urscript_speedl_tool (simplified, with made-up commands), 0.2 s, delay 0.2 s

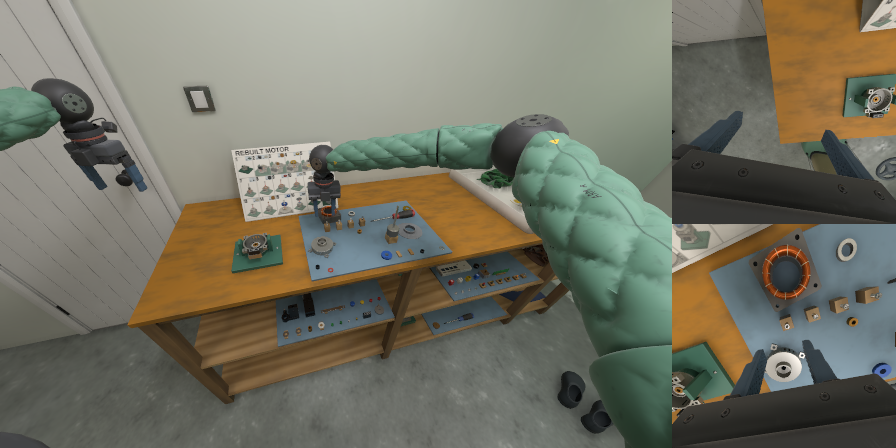R -40 496 684, 0 100 0, 99 0 14, 51. L -598 312 553, 0 100 0, 100 0 -7, 110. Camera 1461, 0 63 78, 100 0 0

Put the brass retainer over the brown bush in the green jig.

right: speedl(in_tool([0.082, 0.258, 0.022, 0.00, 0.04, 0.11]), a=5)
right: rq_move(137)
left: speedl(in_tool([-0.002, -0.003, 0.000, 0.00, 0.00, 0.00]), a=5)
left: rq_move(0)
